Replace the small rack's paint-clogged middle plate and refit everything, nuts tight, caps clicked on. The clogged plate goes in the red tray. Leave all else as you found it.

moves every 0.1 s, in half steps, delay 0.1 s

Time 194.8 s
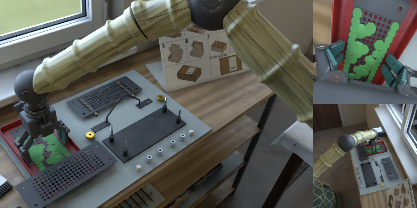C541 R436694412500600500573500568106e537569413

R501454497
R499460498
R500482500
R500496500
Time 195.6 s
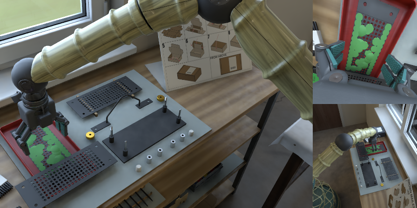C541 R436685412500600500574500567106e540565412

R529468550500542500500e530472513
R543474570500552500500
R549480585500558500500
R551484589500558500500
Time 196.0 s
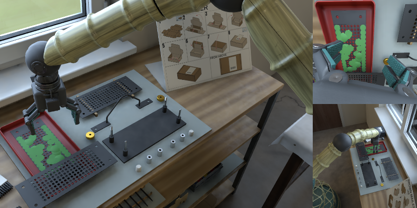C541 R443679425500600500593500538112e545559413

R551486589500558500500e535482522
R551492590500558500500e531488524
R552496592500556500500e528488521
R551496590499556498500e524490519
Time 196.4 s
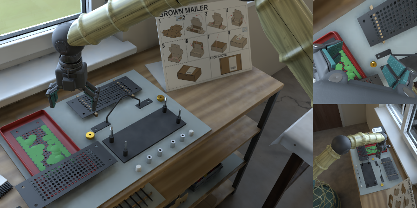C541 R455677445499600500600501494112e553554418

R551498590499558498500e521494518
R551502590502558499500e518498517
R549504585502556499500
R543504575502554499500
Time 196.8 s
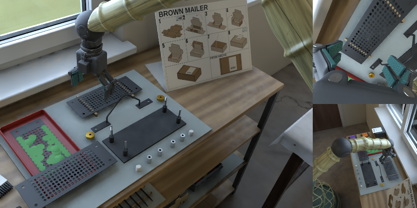C541 R466677465500600500587500452112e558553423

R531508556502546499500
R520512537500534500500
R511508519500518500500
hold
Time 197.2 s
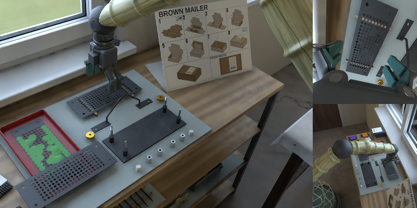C541 R472679476500600499568500427112e559554425

R500498500502500499500
hold
R501504497
R504522498
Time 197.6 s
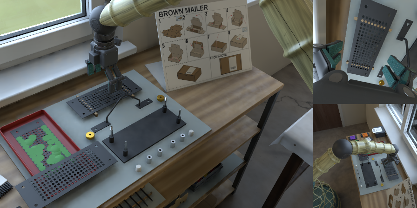C541 R473679477500600500568500426112e559554424

R504542500
R504560500e488528516
R502564499e487532518
R500548500
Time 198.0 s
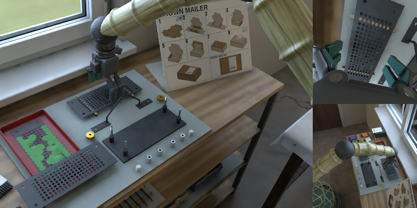C541 R474689477500600500568500426112e557558426

R499528498
R499514498
R502508499
hold
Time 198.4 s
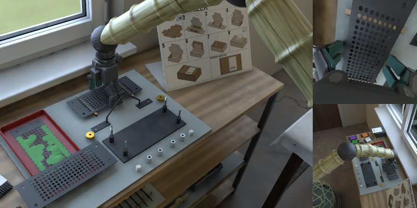C541 R473695477500600500568500426112e555562428

hold
hold
R499500498500500500460
R499500498500500500460
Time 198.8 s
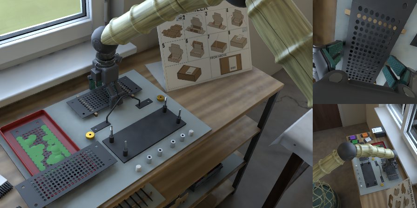C541 R474695477500600500568500426112e555562428

R500500500500500500460
R500500500500500500490
R500500500500500500490
R500500500500500500490
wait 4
R500480500
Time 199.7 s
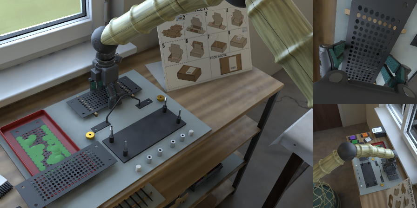C541 R474696477500600500568500426099e555562428

R499458498
R503440496
R507430492
R516416482
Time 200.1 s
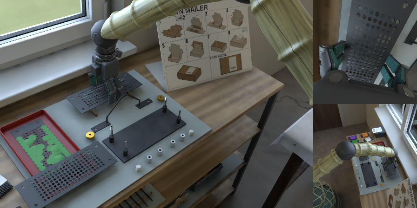C541 R474689476500600500568500427099e557558426

R527408470e546434472
R541412455
R554426444
R562444434
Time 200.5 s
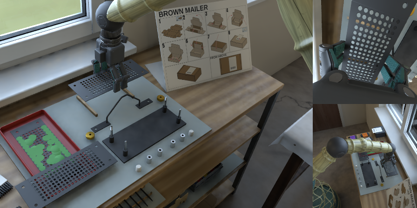C541 R479670470500600500568500427099e566544420

R567460427e557432458
R571478425e554442461
R573496424e547450461
R573518424e534462466
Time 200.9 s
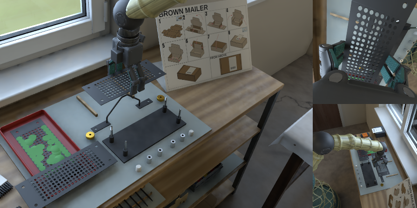C541 R494661455499600501568501427099e578529410

R566536428e521474472
R553554442e501492486
R539564458e485506497
R522558477e478514505
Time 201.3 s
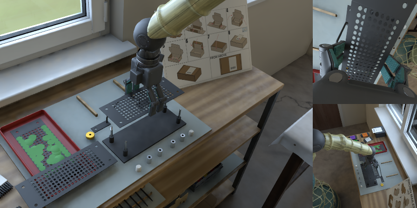C541 R508669440500600500568500427099e583523404

R510544490500498500500e480516509
R503522496e488510507
Re496504502
hold
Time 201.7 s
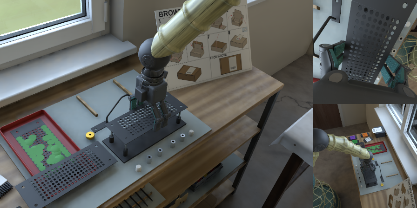C541 R511679437500600500569500427099e578526405

hold
hold
R502502499500502500500
R502506499
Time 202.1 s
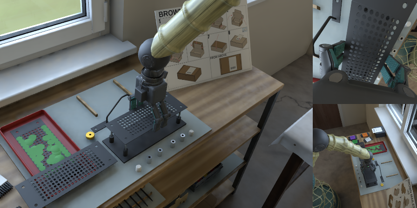C541 R511679437500600500569500427099e579526405

R500508500
R500508500
R500508500
R499508498
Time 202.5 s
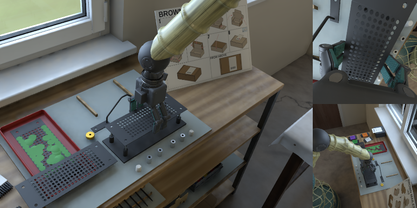C541 R511681437500600500568500427099e577527406

R499508498
R500510500
R500510500
R500508500
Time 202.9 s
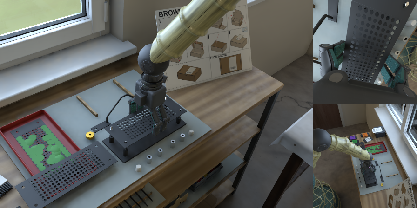C541 R511684437500600500568500427099e575528406

R502506499
R502508499
R500508500
R500508500
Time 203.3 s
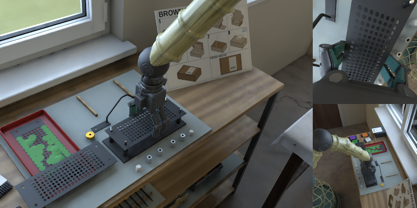C541 R511686437500600500568500427099e574529407

R500508500
R500510500
R500510500
R500508500e497506506
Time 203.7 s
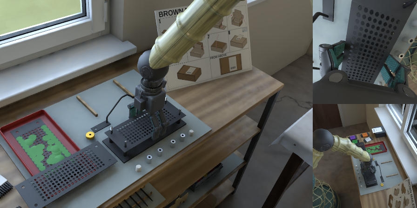C541 R511688437500600500568500427099e572531408

R501508497e496506505
R501506497e495506503
R500504500e496504502
R500498500
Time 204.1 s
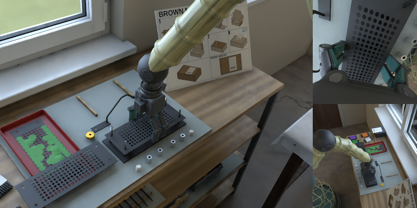C541 R511691437500600500568500427099e572532409

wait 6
R498498501
R496500502
R497500499
R498500496
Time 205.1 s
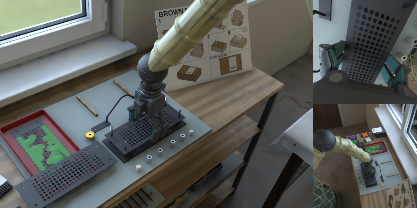C541 R511691437500600500568500427099e571532409

R501500497
R504500498
R505500502
R504500503
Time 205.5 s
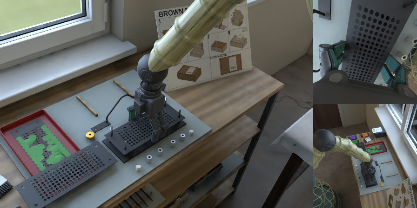C541 R511691437500600500568500427099e571532409

R501500502
R498502501
hold
hold
R500498500
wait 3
R500500500500500500513
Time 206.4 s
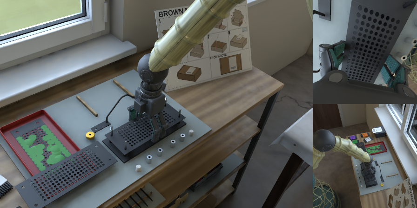C541 R511691437500600500568500427099e571532409

hold
hold
hold
R500496500
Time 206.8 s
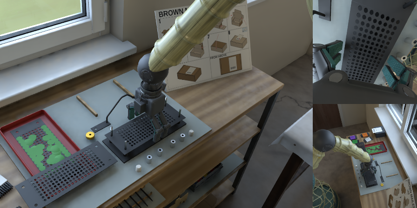C541 R511691437500600500568500427112e571532409

R499488498
R499478498
R501470497
R502470499
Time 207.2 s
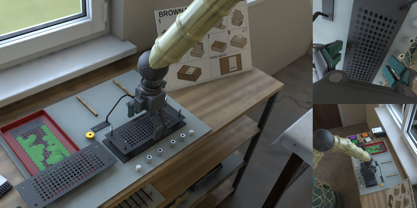C541 R511687437500600500568500427112e573531408

hold
R500496500
hold
hold
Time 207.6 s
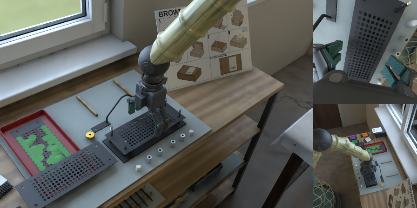C541 R511685437500600500568500427112e575528406

R501486490502492499460
R502476478502484499460
R503472455500480500460
R506478435500480500460e519476476
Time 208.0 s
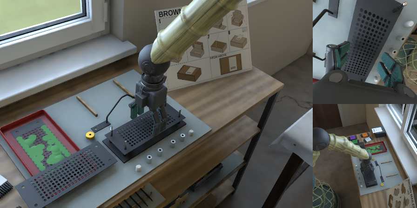C541 R511681434500600500574500432072e576527404

R507486421500480500463
R508494414500482500500
R508502418500482500500
R506508431500480500500
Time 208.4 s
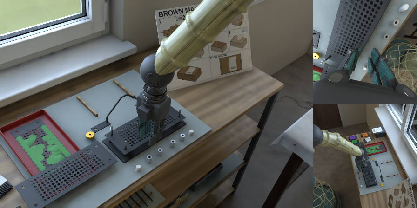C541 R513679417500600501583501444030e579522397

R505514451497480499500
R503518469497482499500
R501512486
R500504496500496500500
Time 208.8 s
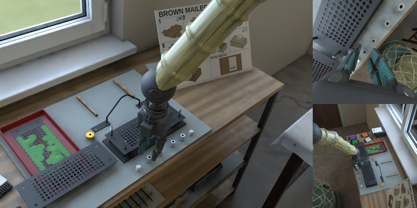C541 R514682407500600500590500456030e576521393

hold
hold
hold
hold
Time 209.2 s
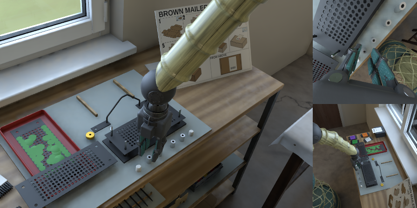C541 R514682407500600500590500457030e576521393

hold
R500500500
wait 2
R500514500
R499528503
R497538504e474522514
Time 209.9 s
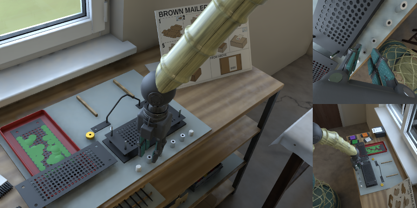C541 R514684407500600500590500456030e575522393

R498540501
R502530499
R502516499
R499504498
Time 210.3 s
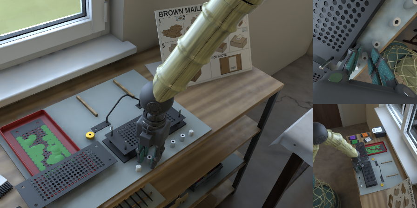C541 R514691407500600500590500457030e569526396

hold
hold
R500500500
R500500500500500500478
hold
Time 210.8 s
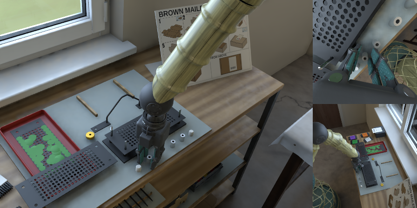C541 R514692407500600500590500457030e569527396

hold
hold
R500500500500500500497
hold
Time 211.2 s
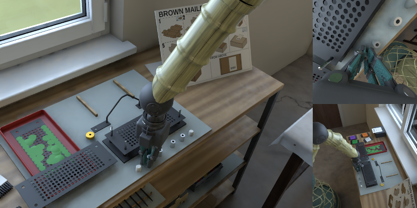C541 R514692407500600500590500457009e569527396

hold
hold
R502488499
R500474500
R497464499
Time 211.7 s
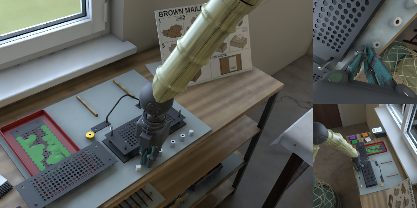C541 R514691407500600500590500457008e569526395

R493458499
R475448504
R456440510e526488502
R443452513
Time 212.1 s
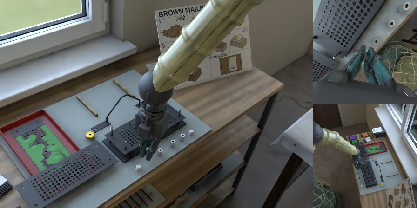C541 R511682408500600500590500457008e575522393

R437470514
R445484512
R459492509
R480498504
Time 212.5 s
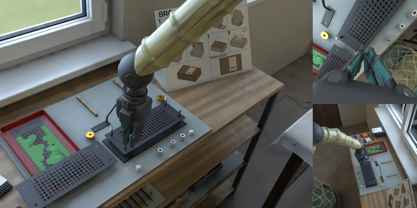C541 R499674411501600500590500457008e574523394

hold
hold
hold
hold
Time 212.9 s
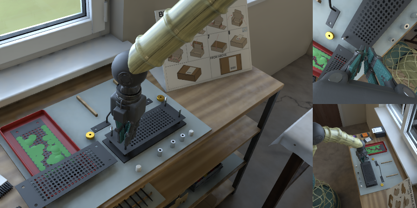C541 R496674411500600500590500456008e573524395

R500504500
R499508498
R499510498
R500510500
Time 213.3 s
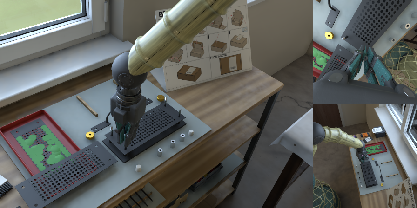C541 R496675411500600500590500456008e572524395

R500510500
R500500500
hold
hold
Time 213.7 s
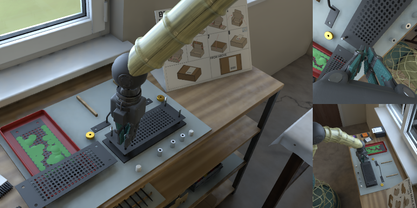C541 R496675411500600500590500456008e572524394

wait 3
R499500498
R500502496
R501502497
R503502501
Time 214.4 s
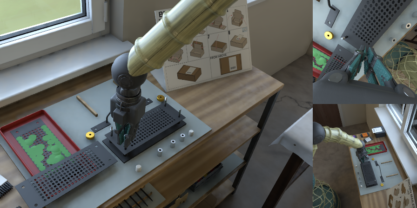C541 R496675411500600500590500456008e572524394

R502502504
R500502504
R496502502
hold
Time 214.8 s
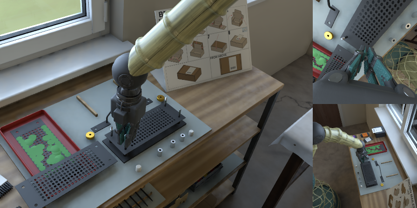C541 R496675411500600500590500457008e572524395

R498504496
R501506497
R504510498
R504512498
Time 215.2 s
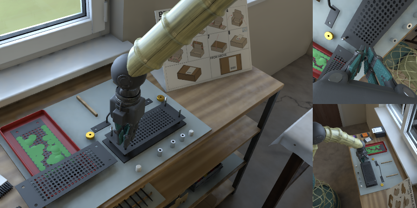C541 R496676411500600500590500456008e571525394

R502512499
R502512499
R502510499
R502510499
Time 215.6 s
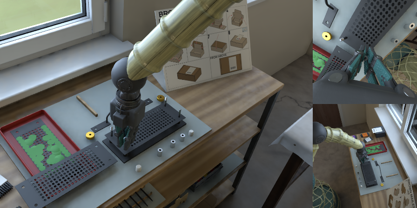C541 R496679411500600500590500457008e569526395

R502510499
R502512499
R502512499
R502512499
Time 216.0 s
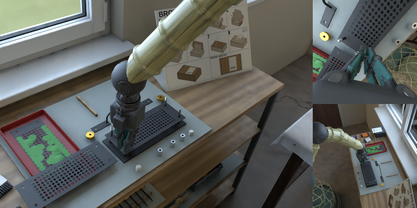C541 R496681411500600500590500457008e568527395

R501510497
R501510497
R502508499
hold
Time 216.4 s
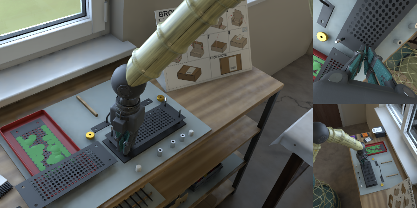C541 R496683411500600500590500456008e566528395

hold
hold
R501500497500500500522
hold
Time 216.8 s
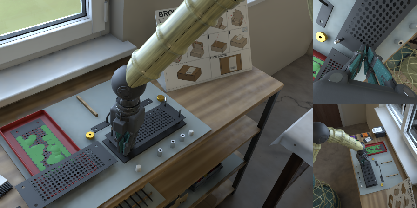C541 R496684411500600500590500456008e566529395

hold
R498498501
hold
hold
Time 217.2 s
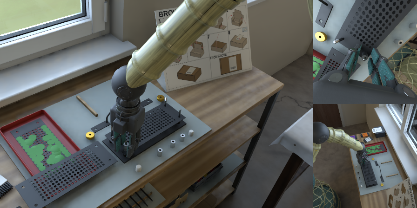C541 R496684411500600500590500456030e566529395

hold
R500486500
R500470500
R502452499e534478500
R506444499
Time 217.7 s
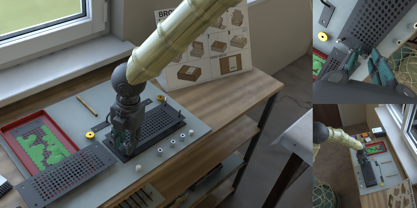C541 R496681411500600500590500456030e568527395

R531454511
R561476519
R582492528
R588502532
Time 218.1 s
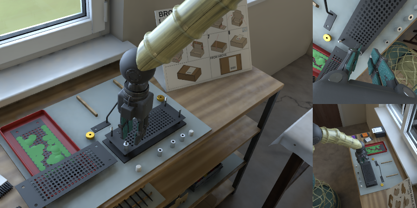C541 R503672413500600500590500456030e578521395

R590512531e556488527
R587518530
R578528526
R562534521
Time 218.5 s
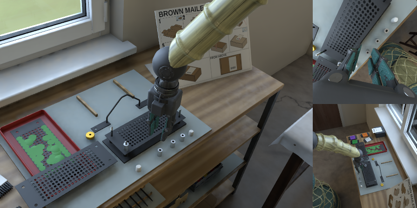C541 R522674420500600500590500457030e591518400

R537536514
R520532507
R508518502
hold
